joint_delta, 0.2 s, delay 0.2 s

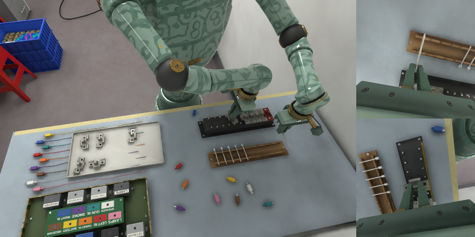R joints 77 -5 -101 76 -137 103 -23, 391 58 101, -3 -15 -99, -96 26 -1, 11. L joints 54 24 -54 72 87 -113 -123, 534 197 87, 0 0 -100, -27 -96 0, 8. Torso joints 383. Base. Camera 699 -335 769, -48 23 -84, 43 90 0

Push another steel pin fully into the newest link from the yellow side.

R477407495354510474465489 L502511505497504500487492 B500500500
